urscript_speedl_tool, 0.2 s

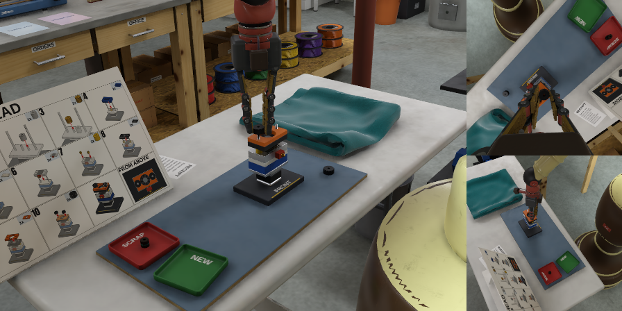R 25 454 988, 0 100 0, -99 0 -11, 23. Camera 631, -3 47 88, 100 6 0

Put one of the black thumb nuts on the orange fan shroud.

speedl(in_tool([0.001, 0.001, 0.015, 0.00, 0.00, 0.00]), a=5)
rq_move(221)
